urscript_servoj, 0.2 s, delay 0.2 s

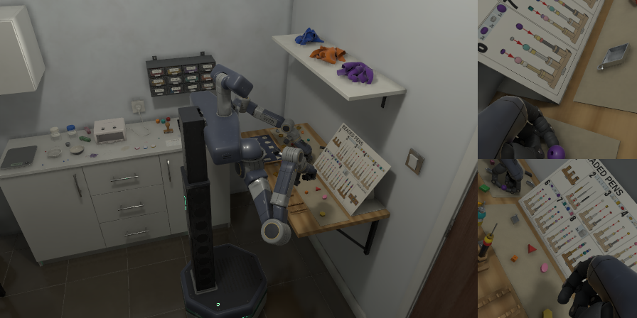R joints 82 67 -50 136 90 -98 15, 321 -230 1067, 0 0 -100, 87 49 0, 13, tips 17 27 106, 18 66 108, 6 43 74, -10 40 66, -21 39 59. L joints 53 79 -106 88 81 -37 -3, 536 178 859, 0 1 -100, -76 65 0, 6, tips 18 -31 106, 18 -60 108, 7 -43 69, -10 -41 61, -21 -40 56. Torso joints 578. Base. Camera -297 -1358 2062, 23 79 -57, 96 -28 0
servoj([1.4380, 1.1772, -0.8737, 2.3729, 1.5744, -1.7090, 0.2637]) # right
rq_move(221) # right
set_thumb([0.017, 0.027, 0.106]) # right
set_index([0.018, 0.066, 0.108]) # right
set_middle([0.006, 0.043, 0.074]) # right
set_ring([-0.010, 0.040, 0.066]) # right
set_little([-0.021, 0.039, 0.059]) # right
servoj([0.9250, 1.3785, -1.8468, 1.5411, 1.4071, -0.6498, -0.0543]) # left
rq_move(240) # left
set_thumb([0.018, -0.031, 0.106]) # left
set_index([0.018, -0.060, 0.108]) # left
set_middle([0.007, -0.043, 0.069]) # left
set_ring([-0.010, -0.041, 0.061]) # left
set_little([-0.021, -0.040, 0.056]) # left
set_torso([0.578])
set_base([0.000, 0.000, 0.0000])

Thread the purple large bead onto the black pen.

servoj([1.4417, 1.1711, -0.8784, 2.3752, 1.5696, -1.7082, 0.2595]) # right
set_middle([0.006, 0.044, 0.073]) # right
servoj([0.9252, 1.4493, -1.8223, 1.6076, 1.4200, -0.6813, 0.0160]) # left
rq_move(246) # left
set_thumb([0.018, -0.032, 0.106]) # left
set_index([0.019, -0.058, 0.107]) # left
set_ring([-0.010, -0.041, 0.062]) # left
set_torso([0.579])
